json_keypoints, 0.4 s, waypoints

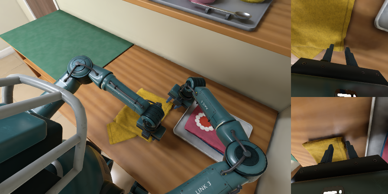R 544 -129 844, 3 36 -93, -7 -93 -36, 40. L 343 -107 839, 5 8 -100, -8 -99 -8, 37. Base. Camera 105 -229 1492, 51 30 -81, 49 -87 -1
{"right": {"points": [540.0, -171.4, 956.0, 545.7, -100.6, 854.7, 541.6, -156.9, 833.1]}, "left": {"points": [336.4, -116.5, 958.7, 340.7, -134.9, 836.8, 345.0, -78.8, 841.6]}, "base": [0.0, 0.0, 0.000]}

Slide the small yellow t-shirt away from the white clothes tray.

{"right": {"points": [545.3, -175.1, 940.0, 550.8, -99.8, 842.0, 546.7, -155.0, 817.9]}, "left": {"points": [339.5, -104.4, 941.9, 339.8, -133.0, 822.0, 344.0, -76.6, 821.9]}, "base": [0.0, -0.1, 0.000]}
